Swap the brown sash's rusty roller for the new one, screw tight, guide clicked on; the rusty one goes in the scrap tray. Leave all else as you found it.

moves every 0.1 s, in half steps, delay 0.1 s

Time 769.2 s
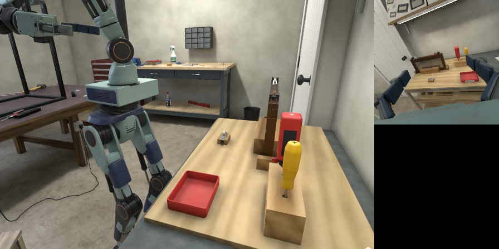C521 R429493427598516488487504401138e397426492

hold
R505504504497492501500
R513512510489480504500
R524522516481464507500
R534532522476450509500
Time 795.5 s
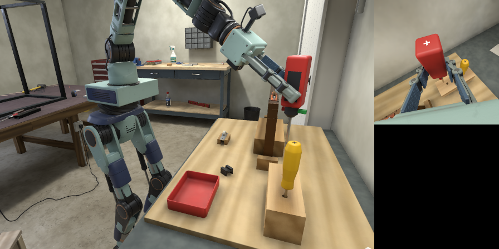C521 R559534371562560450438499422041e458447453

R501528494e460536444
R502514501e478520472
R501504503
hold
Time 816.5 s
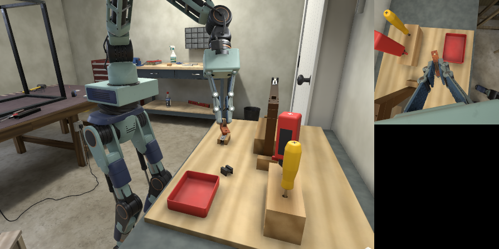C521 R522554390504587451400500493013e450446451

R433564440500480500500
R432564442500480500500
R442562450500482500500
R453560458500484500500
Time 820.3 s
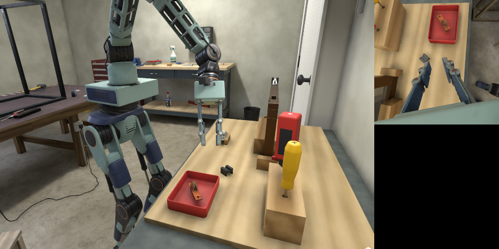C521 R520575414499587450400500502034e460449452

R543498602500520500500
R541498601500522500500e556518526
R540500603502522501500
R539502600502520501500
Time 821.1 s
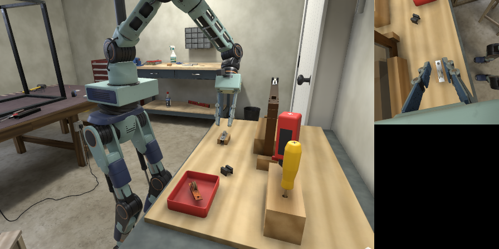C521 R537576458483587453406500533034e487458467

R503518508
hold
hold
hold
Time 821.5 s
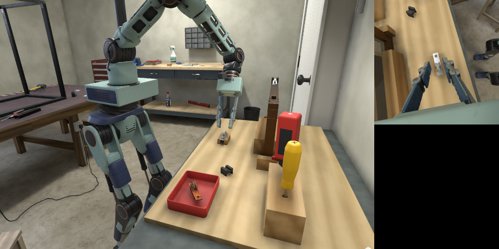C521 R538579460483587453406500534034e488460467

R501514498500500500492
R501526498
R500532500
R500526500
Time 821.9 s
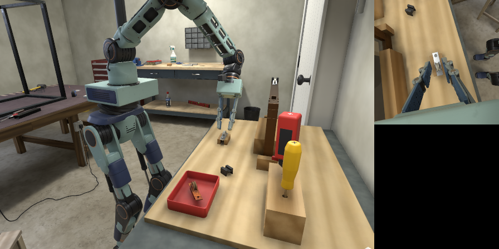C521 R538583460483587453406500534026e490463467

R500516500
hold
hold
R500498500500500500482
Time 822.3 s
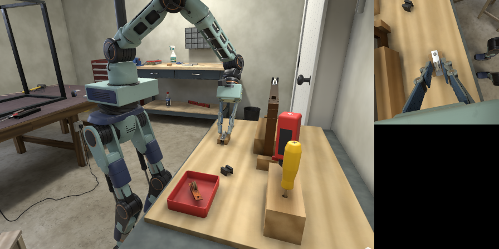C521 R538586460483587453406500534026e491464467

hold
R500500500
hold
hold
hold
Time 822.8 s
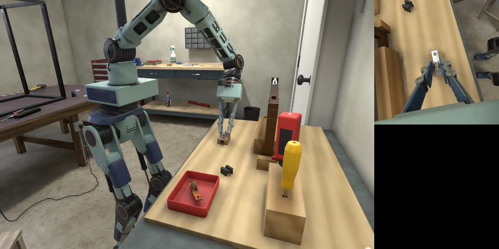C521 R538586460483587453406500534013e491464467

hold
hold
hold
hold
R500480500
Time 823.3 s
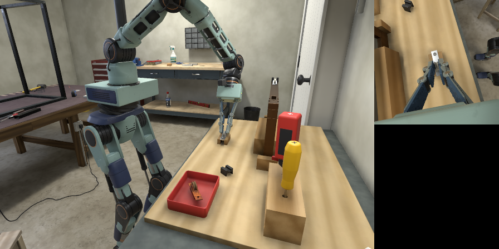C521 R538586460483587453406500534012e491464467

R500460500
R503444493
R509436482500502500500e471470495
R518422466
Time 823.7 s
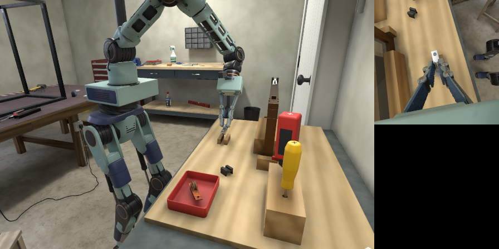C521 R539574458483587453406500534012e486458467

R524414454
R529412447500500500500
R529412443
R529412443e481486493
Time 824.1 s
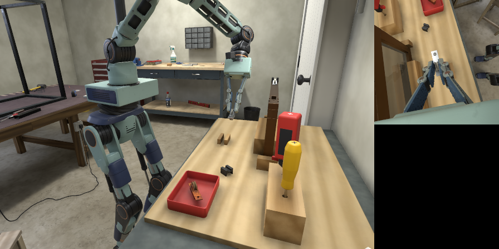C521 R545555447483587454406500534012e480452466

R529410443e486492493
R531414444
R535416444
R552432445
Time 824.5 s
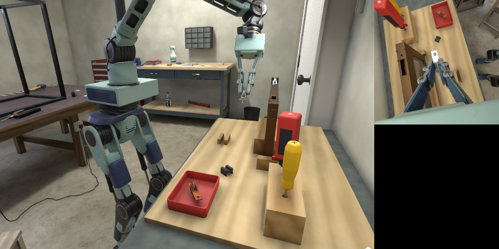C521 R552536435483587454406500534012e479451465

R569450446
R578478457
R572502470
R550518484
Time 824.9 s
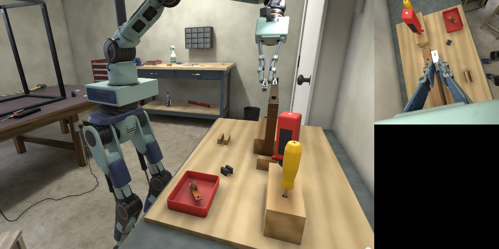C521 R567530425483587455406499535012e491464468

R526522492
R510516498
hold
hold
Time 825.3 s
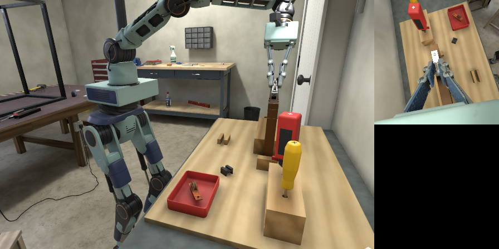C521 R570533424483587453406500534012e494467469

hold
R500506500
R502512501
R502512501
R500510500
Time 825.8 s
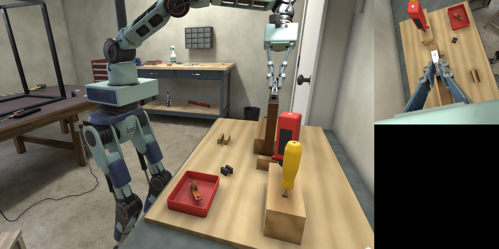C521 R570535424483587453406500534012e495468468

R500506500
hold
R500500500
hold
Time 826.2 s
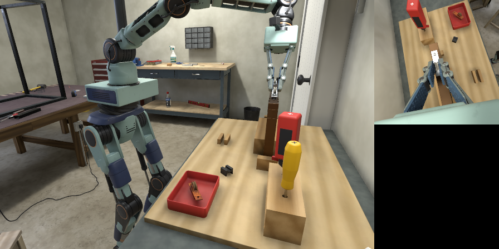C521 R570536424483587453406500534012e495468468

hold
R498500499
R498502499
R498508499
R500512500
R501516498
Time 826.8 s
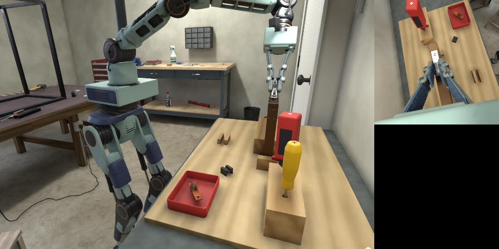C521 R570537424483587453406500534012e495468468

R501516498
hold
hold
R498504499500500500513
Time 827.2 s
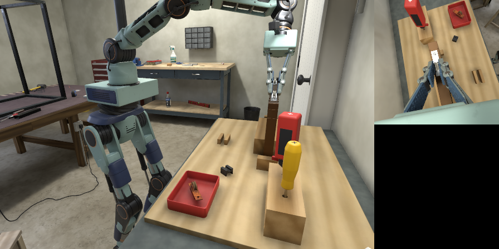C521 R570539424483587453406500534012e495469468

hold
hold
hold
hold
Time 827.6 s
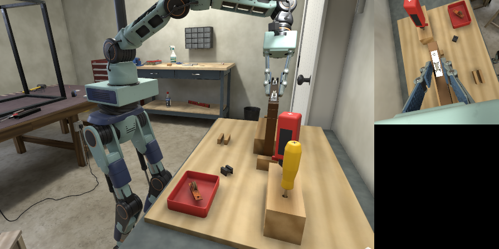C521 R570539424483587453406500534026e494469467

R502500501
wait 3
R500482500500498500500e495496496
R498466499498492499539
R483464490495482497500
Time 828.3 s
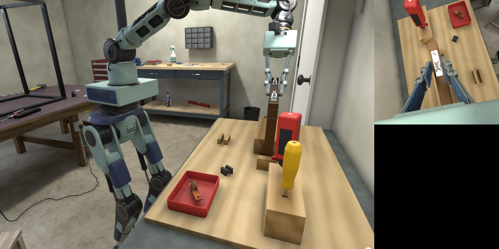C521 R570537424484587453405500533026e493467467

R466472482492472498500
R449482476490468498500
R442494473488466497500
R442504468490466498500
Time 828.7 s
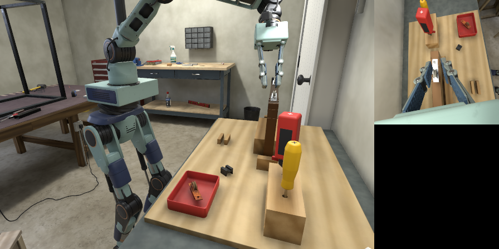C521 R562532420497583444401504512030e476450464

R448510465490466498500e419452488
R459516461490466498500
R468520456490464498500
R477526450489464499500
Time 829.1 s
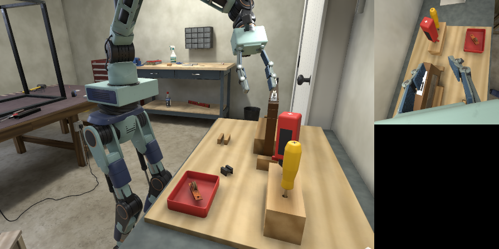C521 R552534412515578439401507485065e461441462

R485532447490466498500
R492538443490466498500
R495538440490466498500e474514466
R497538441488466497500e473520459
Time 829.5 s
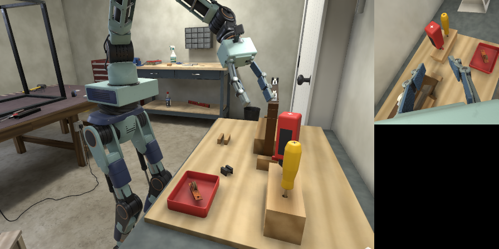C521 R549541400532572439409506459065e454442457

R498538439488466497500
R499540442488464497500
R499540440489464495500
R498536444491468496500
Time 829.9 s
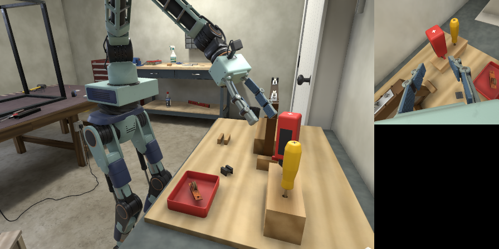C521 R549550387549566444423503436065e448449446

R499532451491472496500
R499522464493480497500
R500514476495488497500
R501504487496494498500
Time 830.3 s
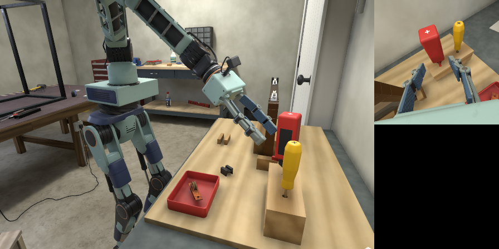C521 R548556378560562450436500423065e441458437

hold
hold
hold
R511504490
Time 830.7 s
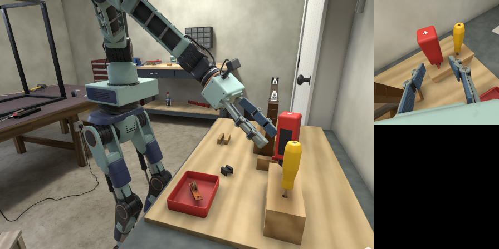C521 R548556377562561451438500422065e440459436

R525508481
R536512475500498500500
R538514471
R532510473
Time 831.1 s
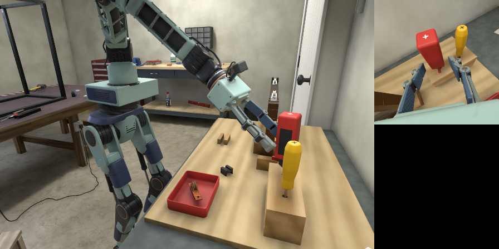C521 R553558374562562451438500421065e445462436

R524506482
R512502493
hold
hold
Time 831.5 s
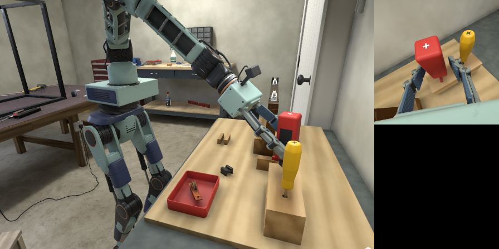C521 R558560370562562451438500421065e451465436

R500500500500498500469
R500500500
hold
hold
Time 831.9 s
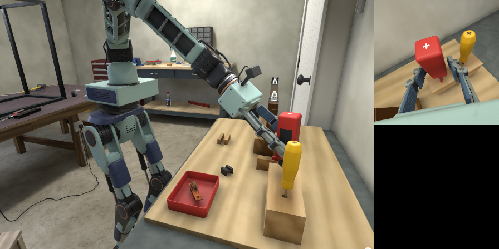C521 R558560370562562452439500421044e451465435

hold
hold
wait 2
R500480500
R501460498
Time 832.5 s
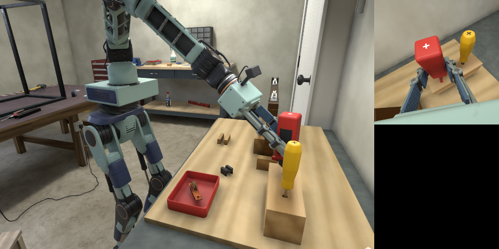C521 R558560370562562452439500421042e451464436

R501434498502498501500
R502422496501496503500
R503416499
R504414506502498501500
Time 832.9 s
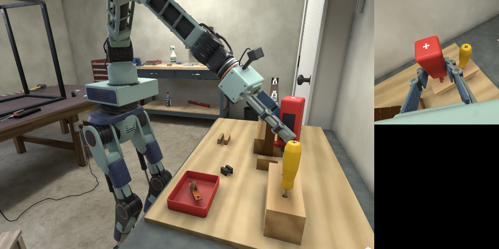C521 R559546369563563454441501419042e458452448

R505412522
R506410538
R507412552
R509414560
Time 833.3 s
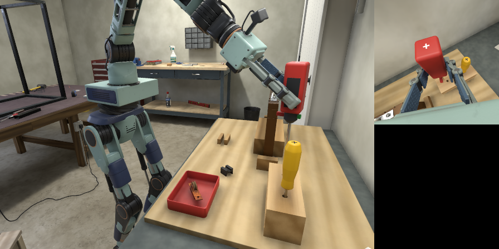C521 R560528375563564456442501419042e464440466

R510414564
R511414565
R510416567500500500500
R511422571
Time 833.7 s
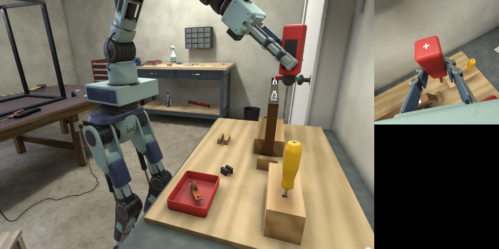C521 R562509389563564456442501419042e464431484

R510446582
R511470594
R511496589
R510512573e495492548
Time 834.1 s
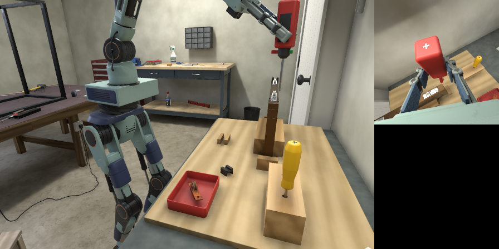C521 R564499405563564455441501419042e461427495

R506524547500500500500e502498529
R503526521e503502508
R498518504e503502499
hold
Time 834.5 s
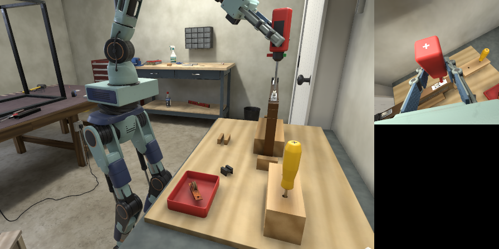C521 R565503416563564455441501419042e460426502

R499498502
hold
hold
R501506503
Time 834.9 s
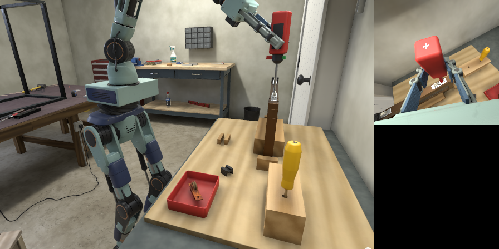C521 R565504416563564455441501419042e460426502

R500514504
R501518503
R500518500
R500516500
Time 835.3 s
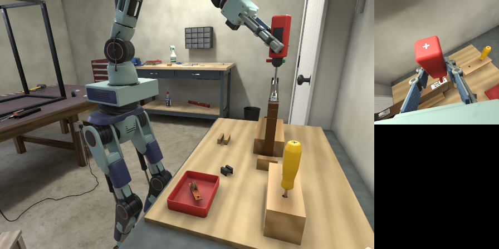C521 R565507416563564455441501419042e461427500

R499516502
R499518502
hold
hold
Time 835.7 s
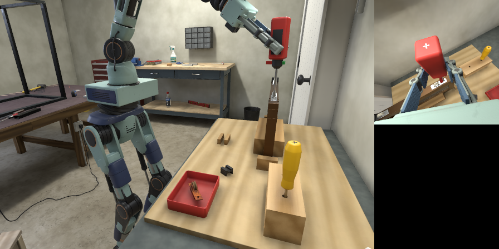C521 R565508416563563455441501419042e460426500

hold
R502518501
hold
R502518501
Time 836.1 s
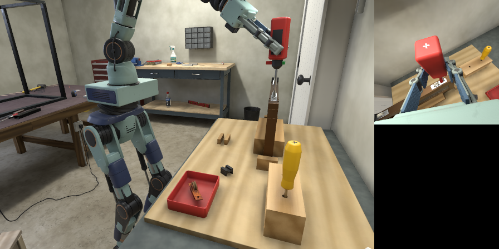C521 R565508416563563455441501419042e460426500

R501520503
hold
hold
R502520501
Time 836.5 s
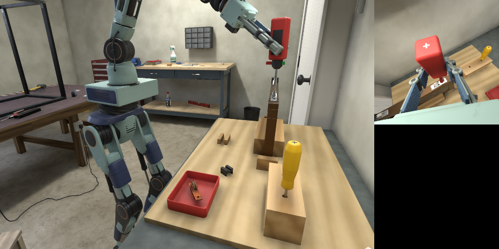C521 R565508416563562454441501419042e460426500

hold
hold
hold
hold
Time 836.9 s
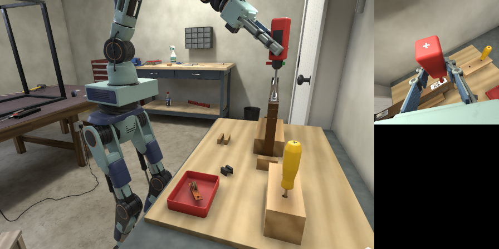C521 R565508416563562454441501419042e461426499

R501520503
hold
hold
R502520501
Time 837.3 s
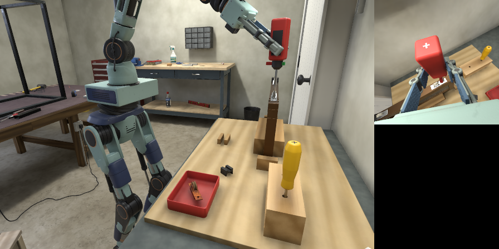C521 R565508416563562454441501419042e461426499

hold
hold
R501520503
hold
